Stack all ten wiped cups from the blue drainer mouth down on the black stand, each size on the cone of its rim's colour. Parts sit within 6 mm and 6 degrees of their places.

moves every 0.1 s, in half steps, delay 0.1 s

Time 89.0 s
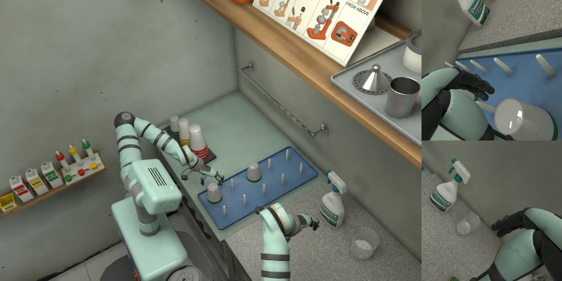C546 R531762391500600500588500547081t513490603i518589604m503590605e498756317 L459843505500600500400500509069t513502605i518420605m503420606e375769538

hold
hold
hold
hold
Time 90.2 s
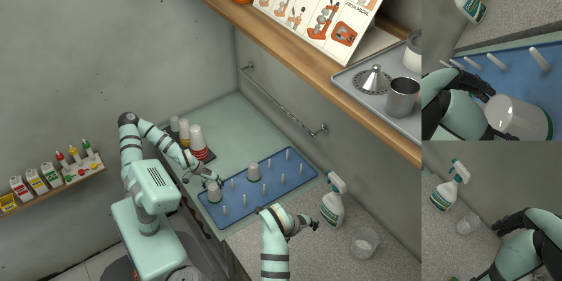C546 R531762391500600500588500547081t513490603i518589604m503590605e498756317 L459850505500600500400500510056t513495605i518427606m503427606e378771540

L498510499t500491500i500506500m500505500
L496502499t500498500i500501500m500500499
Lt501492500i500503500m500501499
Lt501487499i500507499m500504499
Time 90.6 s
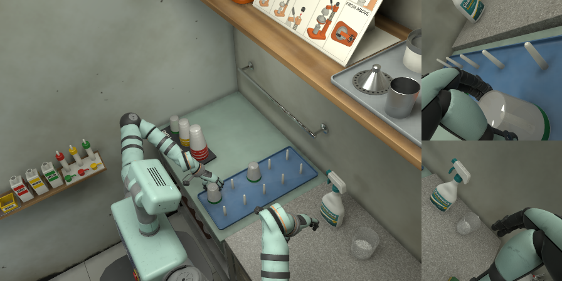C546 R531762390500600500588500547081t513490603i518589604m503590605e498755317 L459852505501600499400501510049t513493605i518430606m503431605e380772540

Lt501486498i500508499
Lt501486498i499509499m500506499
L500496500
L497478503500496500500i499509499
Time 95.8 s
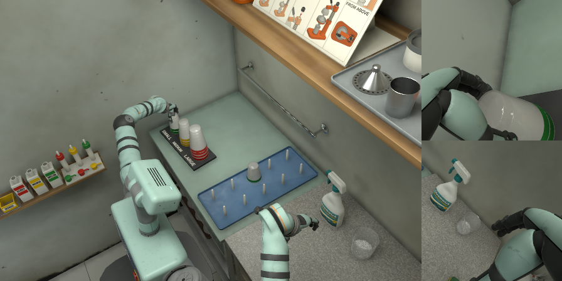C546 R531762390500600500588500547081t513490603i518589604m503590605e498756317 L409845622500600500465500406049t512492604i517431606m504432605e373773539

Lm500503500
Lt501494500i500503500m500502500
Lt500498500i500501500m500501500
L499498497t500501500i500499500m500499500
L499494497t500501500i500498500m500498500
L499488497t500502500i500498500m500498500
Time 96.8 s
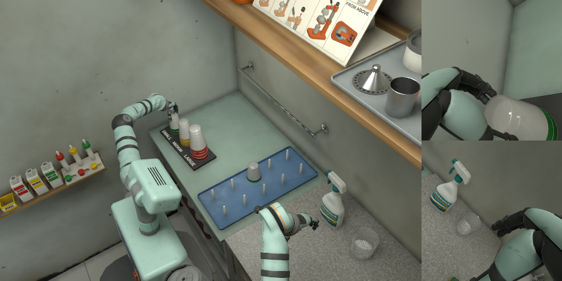C546 R531762391500600500588500547081t513490603i518589604m503590605e498756317 L409839622500600500465500406057t512496604i518426606m504427605e371771538

L534410463500502500500
L547418450
L558432442498502499500t501500500m500499500
L566446436
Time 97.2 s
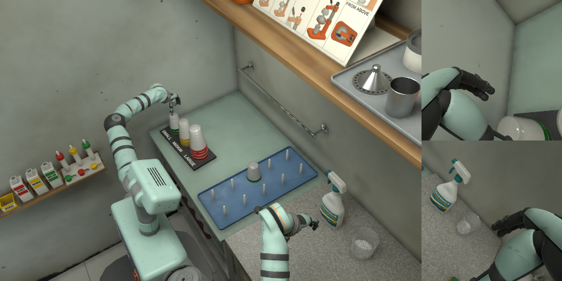C546 R531762391500600500588500547081t513490603i518589604m503590605e498756317 L417821615500600500464500407069t512502604i518420606m503420605e365767534

L570458431500502500500
L573468428
L574476426498502499500
L574484426498502499500
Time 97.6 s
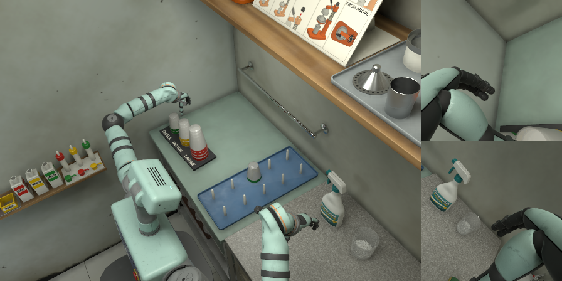C546 R531762391500600500588500547081t513490603i518589604m503590605e498756317 L432812601500600500463500407069t513501604i518420606m503420605e364765534

L574492426
L576498425498502499500
L576502425e545488509
L574506426500502500500
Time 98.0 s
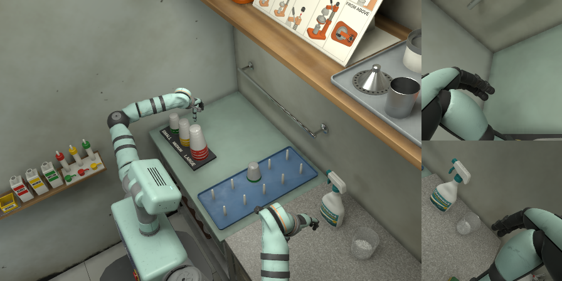C546 R531762391500600500588500547081t513490603i518589604m503590605e498756317 L450810585500600500462500408069t513501604i518420606m503420605e371764536

L574508426
L574514426498502499500
L574518426498504499500
L573522428
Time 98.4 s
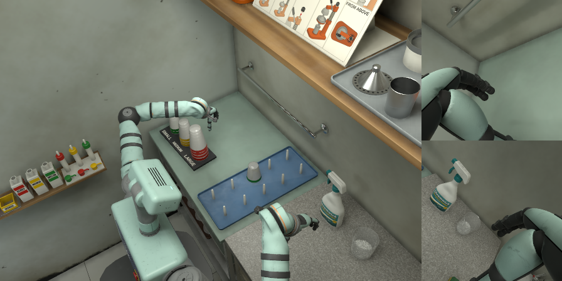C546 R531762391500600500588500547081t513490603i518589604m503590605e498756317 L469814567500600500461500408069t513501604i518420606m503420605e387762538

L573526430501502498500
L571528429e582498494
L569532428e586500489
L568536430500502500500e583504486
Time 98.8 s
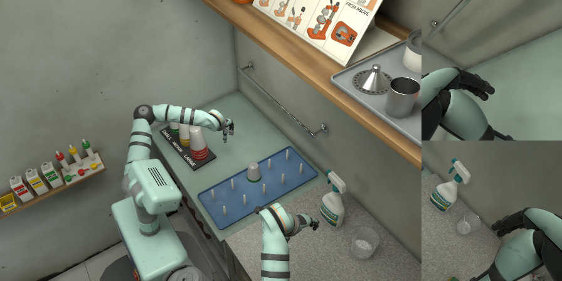C546 R531762391500600500588500547081t513490603i518589604m503590605e498756317 L483819554500600500459500409069t513501604i518420606m503420605e400761538

L567542434e587510481
L564550437498502499500
L555558443
L546560452501502498500
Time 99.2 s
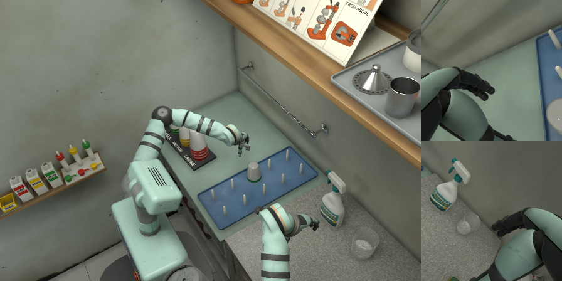C546 R531762391500600500588500547081t513490603i518589604m503590605e498756317 L499829539499600500458500409069t513501604i518420606m503420605e419763534

L530554468
L514544484501502498500
L502524494
hold
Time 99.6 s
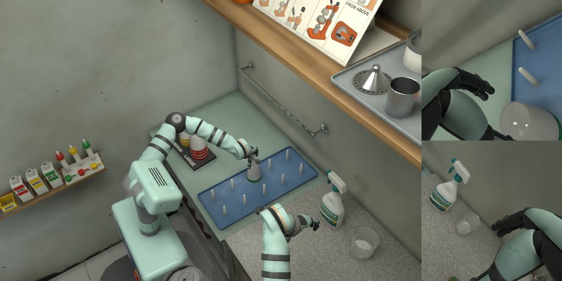C546 R532762390500600500588500547081t513490603i518589604m503590605e498756317 L507842532500600500457500410069t513501604i518420606m503420605e429770531

hold
hold
hold
hold
L501526498t500494500i500504500m500505500
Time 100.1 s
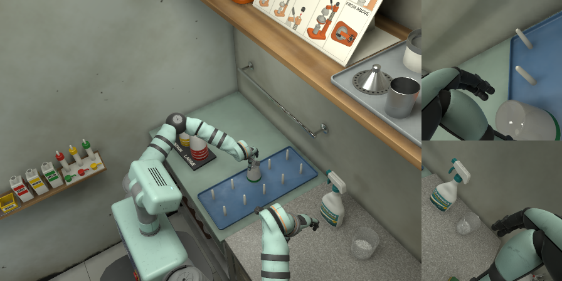C546 R531762391500600500588500547081t513490603i518589604m503590605e498756317 L507843532500600500457500410069t513501604i518420606m503420605e430771531

L501550496t500489500i500510500m500511500
L499544497t500488500i500510500m500512500
L498526499t500489500i500510500m500512500
L498510499t500495500i500509500m500505500
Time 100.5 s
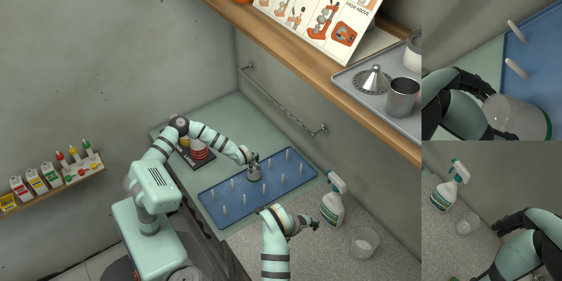C546 R532762391500600500588500547081t513490603i518589604m503590605e498756317 L507851531500600500457500410052t513493605i518428606m504429606e432775531

L496502499t500497500i500501500m500500499
Lt500491499i500503499m500501499
Lt501485499i499506499m500503499
hold
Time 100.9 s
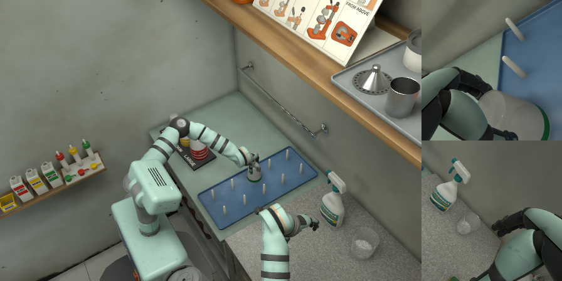C546 R531762390500600500588500547081t513490603i518589604m503590605e498756317 L507852531500600500457500410049t513492605i518430606m503431605e432776531

Lt501486498i499510499m500507499
L496496501
L494478504
L494454506500498500500
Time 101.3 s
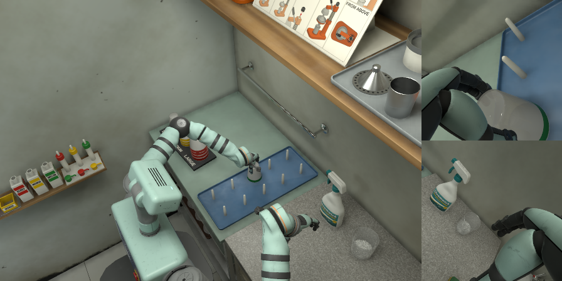C546 R531762390500600500588500547081t513490603i518589604m503590605e498756317 L507852531500600500457500410047t513490604i517430605m503431605e432776531

L489428509
L483410513500496500500
L474404521500494500500e465446503
L465404528
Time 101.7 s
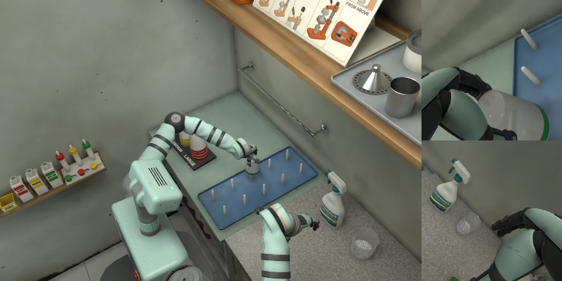C546 R531762391500600500588500547081t513490603i518589604m503590605e498756317 L505838534500600500459500409047t513491604i517430605m503431605e427769532

L457408538500496500500
L450416546499494502500
L444424553499494502500
L438432557500496500500
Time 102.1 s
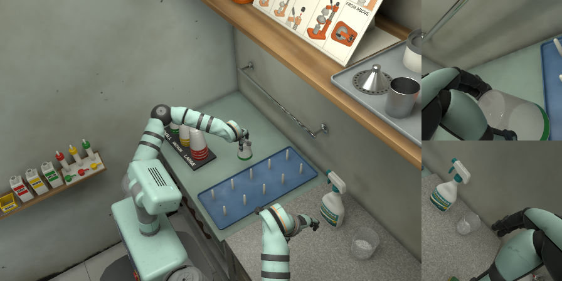C546 R531762390500600500588500547081t513490603i518589604m503590605e498756316 L496819541500600500462500407047t513491604i517430605m503431605e415759534

L435440560500496500500
L432448563500494500500
L429454565500494500500
L426460568501496503500
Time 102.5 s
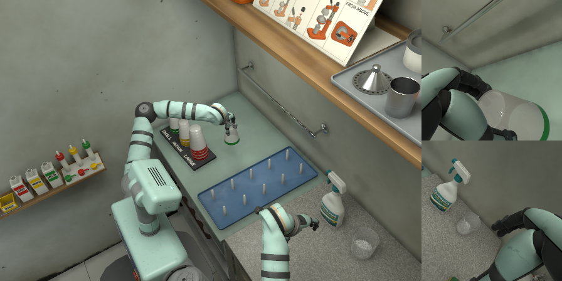C546 R531762391500600500588500547081t513490603i518589604m503590605e498756317 L482806555501600500465500406047t513491604i517430605m503431605e398757536

L425466570501496503500
L425472570500494500500t500486499
L424478569500494500500
L423482571
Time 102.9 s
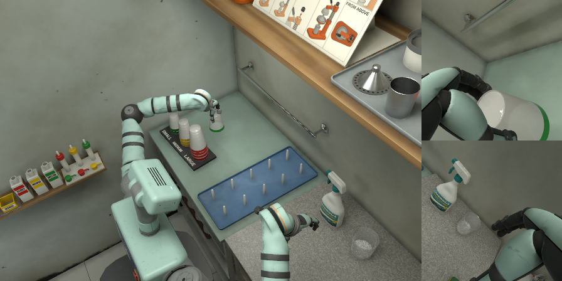C546 R531762391500600500588500547081t513490603i518589604m503590605e498756317 L466799570500600499469500405047t513491604i517430605m503431605e384758537

L423486571502496501500
L423490571502494501500
L423496571500494500500
L424500569500494500500
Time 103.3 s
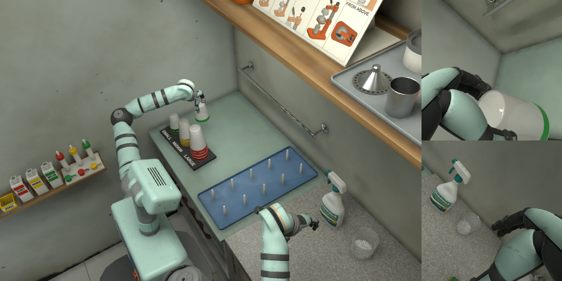C546 R531762391500600500588500547081t513490603i518589604m503590605e498756317 L447796588500600499473500404047t513491604i517430605m503432605e371762535

L422504568
L423510571502496501500
L424516569502494501500
L424522567502494501500
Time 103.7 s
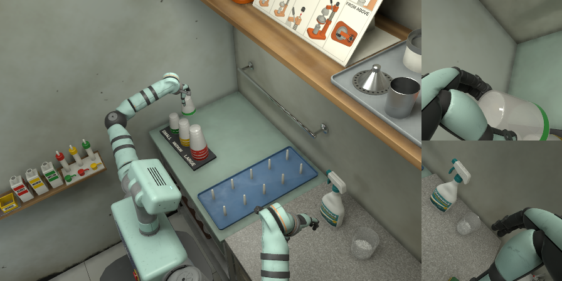C546 R531762391500600500588500547081t513490603i518589604m503590605e498756317 L432798602500600499475499403047t513491604i517430605m503432605e367763534

L429532565502496501500
L432540561500496500500
L441552554501494498500
L453560543503494499500
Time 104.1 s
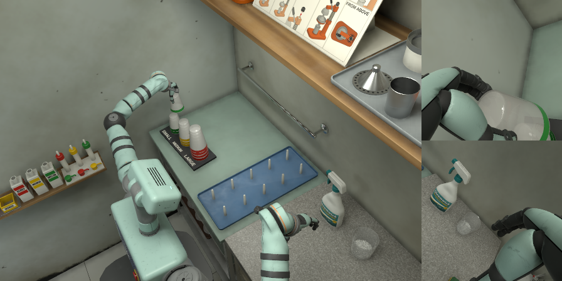C546 R531762391500600500588500547081t513490603i518589604m503590605e498756317 L416805616500600499479499402047t513491604i517430605m503432605e366765535

L470558526
L484546509502498501500
L494522500
L499504496
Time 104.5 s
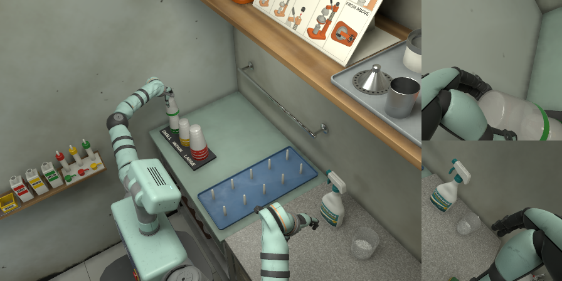C546 R531762391500600500588500547081t513490603i518589604m503590605e498756317 L408819623500600500482500402047t513491604i517431605m503432605e368767536

hold
hold
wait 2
L501494496
L502494494
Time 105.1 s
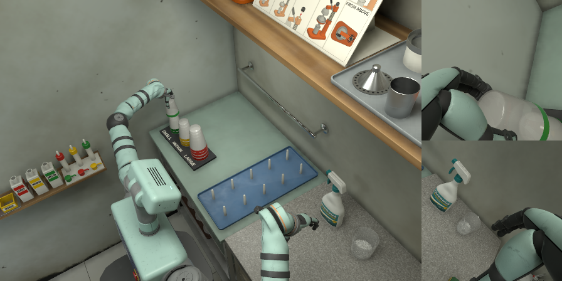C546 R531762391500600500588500547081t513490603i518589604m503590605e498756317 L408819623500600500482500402047t513491604i517431605m503432605e368767536

hold
hold
hold
L498514495t499487499i500507500m501504500
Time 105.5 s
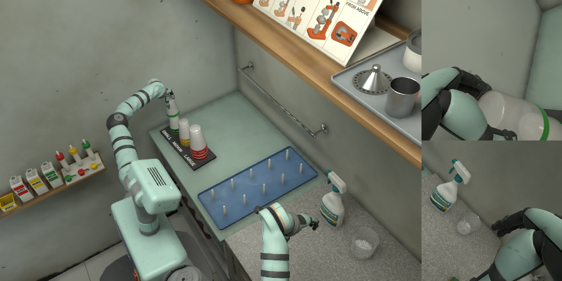C546 R531762391500600500588500547081t513490603i518589604m503590605e498756317 L409819623500600500482500402047t513491604i517431605m503432605e367767536

L498536493t499489499i500506500
L500554494t499490499
L499564496t500491499i500506500
L499562496t501492499
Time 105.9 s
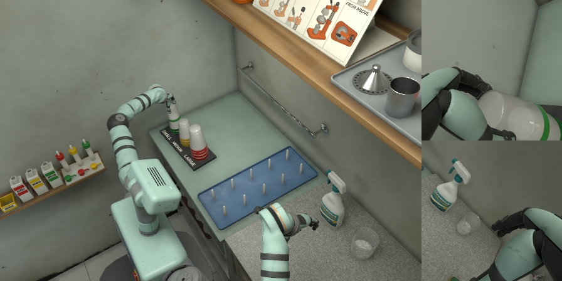C546 R531762391500600500588500547081t513490603i518589604m503590605e498756317 L409829622500600500482500402048t511491604i518430605m503431606e368769536

L498554495i500505500m500504499
L499538496
L499522497
L499508497t501492500i499504500
